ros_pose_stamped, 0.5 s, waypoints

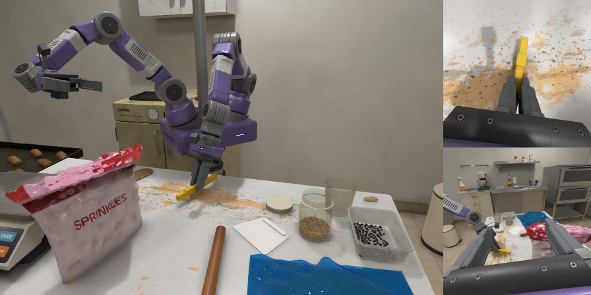R 320 -510 339, 81 58 -7, 58 -80 15, 94. L 461 -251 36, 18 -42 -89, -92 -39 0, 12. Camera 1204 -545 457, -83 43 -36, 47 88 -3
right_pose: {position: {x: 0.3196, y: -0.5101, z: 0.3388}, orientation: {x: -0.678, y: -0.275, z: -0.663, w: 0.160}}
right_gripper: {position: 0.0940}
left_pose: {position: {x: 0.4614, y: -0.2510, z: 0.0358}, orientation: {x: 0.812, y: -0.535, z: 0.194, w: 0.129}}
left_gripper: {position: 0.0121}

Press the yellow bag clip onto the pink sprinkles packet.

right_pose: {position: {x: 0.3197, y: -0.5102, z: 0.3385}, orientation: {x: -0.678, y: -0.275, z: -0.663, w: 0.160}}
right_gripper: {position: 0.0540}
left_pose: {position: {x: 0.4618, y: -0.2503, z: 0.0411}, orientation: {x: 0.812, y: -0.535, z: 0.194, w: 0.129}}
left_gripper: {position: 0.0000}
